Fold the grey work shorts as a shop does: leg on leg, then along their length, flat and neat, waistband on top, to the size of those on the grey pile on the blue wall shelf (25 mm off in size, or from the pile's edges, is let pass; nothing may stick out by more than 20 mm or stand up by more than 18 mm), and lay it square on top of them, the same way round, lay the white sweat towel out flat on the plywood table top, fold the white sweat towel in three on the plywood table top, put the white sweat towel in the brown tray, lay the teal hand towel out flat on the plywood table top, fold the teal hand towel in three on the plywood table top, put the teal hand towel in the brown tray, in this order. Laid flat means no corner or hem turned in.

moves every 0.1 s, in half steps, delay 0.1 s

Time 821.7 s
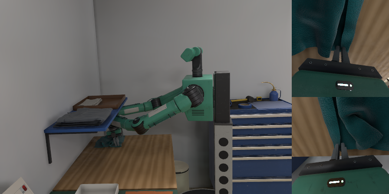C509 R438680813518598499402518507007e520614831 L434680756518598499598482493007e485619685

hold
hold
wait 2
R504494499499500506500 L504496500499500506500
R508486499501500512500 L506488499501500512500
R512478499502500516500 L510482499500500518500
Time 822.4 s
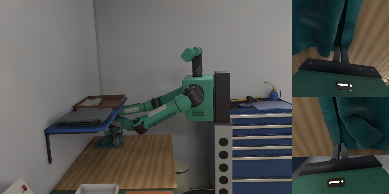C509 R438680813516599499402516507006e521615832 L434679756517599499598483493005e485619684

R514474500502500518500 L514480498502498520500
R518474500502500520495 L518480498502500520500
R522478499502500520500 L521480496502500520500
R525480497501500522500 L525478497502500520500
R527482497502500520500e539506541 L527482495502500520500
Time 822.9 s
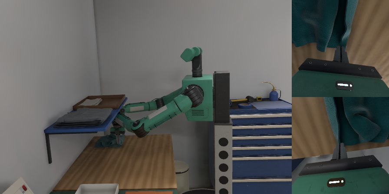C509 R442675813500600500400500507003e530618844 L438674756500600500600500493003e485622675

R529484497500500520500 L531486498502500520500
R529488497500500520500 L531488498502500520500
R526492499500500516500 L527490497502500516500
R522494499501500512500 L521494496501500510500
R512496497501500506500 L512498497499500506500
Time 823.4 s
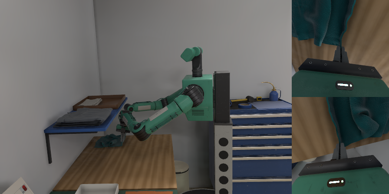C509 R449671812482598501402482507003e542620854 L445671755482598501598518493003e487625667

hold
hold
hold
hold
hold
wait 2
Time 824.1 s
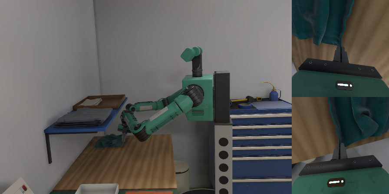C509 R450671812480598501402480507003e543621856 L446671755479598501598521493003e487625666

hold
R519490496501500506500 L518492498501500504500
R539484495501500510500 L537486496501500510500
R555474495500500514500 L553476494500500514500e502502482
R559466495500500514500 L559468497502500516500
R555460495500500514500 L555462497502500514500
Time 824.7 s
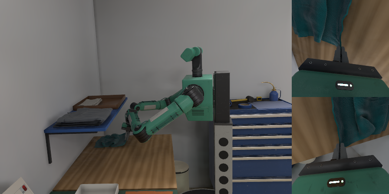C509 R458668811472596502404472507003e550621860 L454667755472596502596528493003e488626664

R547456496502500514500 L547458496501500512500
R541448495503500512500 L541450495501500512500
R537440496501500510500 L537440496501500510500
R532432498501500510500 L532432498499500510500
R527428497501500510500 L527428497499500510500
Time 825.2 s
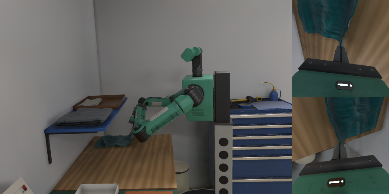C509 R469654810461592503408461506003e559618868 L465654754462592503592539494003e487625661

R521426496501500508500 L520426498501500508500e471450507
R514428498501500508500 L514428498501500508500e460424501
R510428497501500506500 L510426497501500506500e458410501
R508430497499500506500 L508430497499500506500e464410502
R506428499499500506500 L506428497499500506500e466404500
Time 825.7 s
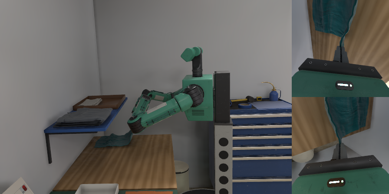C509 R473636810455589503411455506003e561612872 L469635754455589503589546494003e479610663

R506426499501500506500 L504426497500500504500e470400498
R504426499501500506500 L504426497501500504500e476396497
R502426496501500506500 L502426498501500504500e482396498
R500426498 L500426498e488396497
R498426498 L500426498500500502500
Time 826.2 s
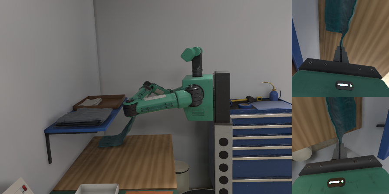C509 R474617810450587503414450506003e557605873 L470617754451587504587550494003e472584663

R498428498 L498426498
R496432498 L496432498e504396497
R496442500 L494442499e507386491
R500456498 L498454498e507432491
R500474498 L502476498e502484498
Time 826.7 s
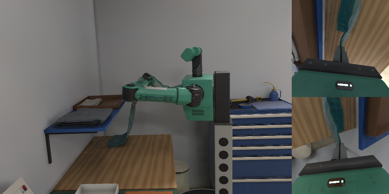C509 R473600810450587503413450506003e550598872 L468600754450587503586550493003e472559662

Le500496498
hold
hold
hold
hold
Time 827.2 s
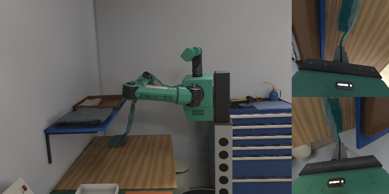C509 R472598810450587503414450506003e549596872 L468598754450587503586550493003e473556662

hold
hold
hold
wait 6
R519508496498500498500 L517508496500500498500
R535520496495500495500 L535520496501500494500
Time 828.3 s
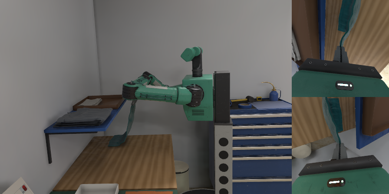C509 R473598810450587503413450506003e549596872 L469598754450587504586550494003e473556662

R551532494491500493500 L553532494499500492500
R561540495489498491500 L561538493499500490500
R565544494487498488500 L563546494499500488500
R561546493487498488500 L561546493499500488500
R557546493489500489500 L559548493499500488500
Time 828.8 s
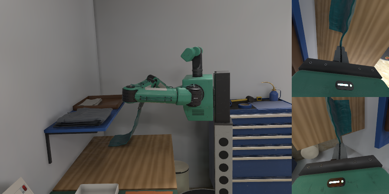C509 R487608809457590495410458510003e559601876 L483608753458591503590542493003e472562664

R557548495489500491500 L557548495499500490500
R555550493489498491500 L555552495499500490500
R551554494491498493500 L553554494499500492500
R549554494491498493500 L549556494499500492500
R547556494491498493500 L547558494499500492500
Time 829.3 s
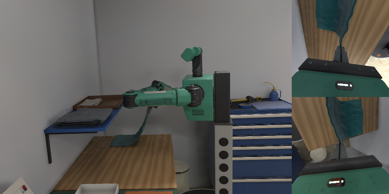C509 R501622808464592486407466513003e575605881 L497622752465594503594535493003e471571668

R547556494491498493500 L547558494499500492500e502538514
R547560496493500493500 L547560494499500492500e504538517
R547558496493500495500 L547558494
R545558493492500497500 L545558493500500496500
R543556493494500499500 L545558493
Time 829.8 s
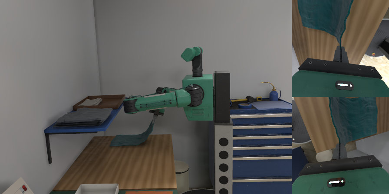C509 R513638807469593478405472514003e592605884 L509638751471596502595529493003e472582673

R543556495498500502500 L543558495500500502500
R543556495498500504500 L543558495501500506500
R541558495497502506500 L543558495501500506500
R539558495497502506500 L541558495501500504500
R539558495497502506500 L539560495500500504500
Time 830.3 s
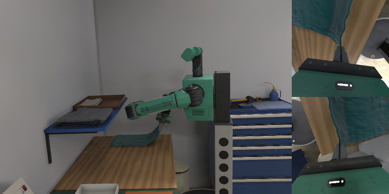C509 R523654807466591476406469516003e606601886 L519654750468595502594532493003e474593680

R539558495499502508500 L539560495501500508500
R537558494499504510500 L539558495501500510500e519538541
R535558496501506512500 L537560494501500512500
R532556498500506514500 L533558496500500514500
R529548495501504512500 L529548495501500512500
